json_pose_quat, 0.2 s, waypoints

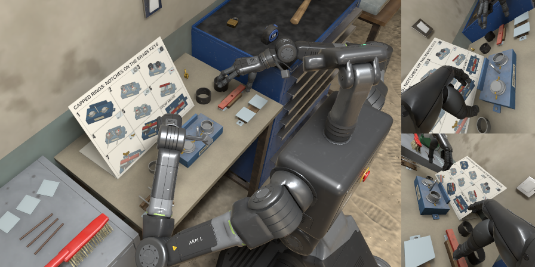R 443 -227 116, 27 31 -91, 61 68 41, 96, tips 15 -12 123, 24 105 124, 6 106 125, -10 40 66, -21 39 60. L 452 98 132, 23 -7 -97, -61 77 -19, 58, tips 15 -10 124, 23 -83 126, 6 -83 125, -10 -40 66, -21 -39 59. Base. Camera -118 660 1157, 39 -48 -78, -77 -63 0
{"right": {"position": [0.443, -0.227, 0.116], "rotation": [0.072, 0.349, 0.913, 0.197], "gripper": 0.096, "thumb": [0.015, -0.012, 0.123], "index": [0.024, 0.105, 0.124], "middle": [0.006, 0.106, 0.125], "ring": [-0.010, 0.040, 0.066], "little": [-0.021, 0.039, 0.060]}, "left": {"position": [0.452, 0.098, 0.132], "rotation": [0.097, -0.334, 0.935, -0.070], "gripper": 0.058, "thumb": [0.015, -0.010, 0.124], "index": [0.023, -0.083, 0.126], "middle": [0.006, -0.083, 0.125], "ring": [-0.010, -0.040, 0.066], "little": [-0.021, -0.039, 0.059]}, "base": [0.000, 0.000, 0.000]}

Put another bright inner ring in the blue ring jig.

{"right": {"position": [0.444, -0.228, 0.115], "index": [0.023, 0.106, 0.124], "ring": [-0.010, 0.041, 0.066], "little": [-0.022, 0.039, 0.060]}, "left": {"position": [0.459, 0.162, 0.080], "rotation": [0.120, -0.447, 0.883, -0.082], "gripper": 0.057, "thumb": [0.015, -0.011, 0.124], "index": [0.024, -0.082, 0.126], "middle": [0.006, -0.082, 0.125]}}
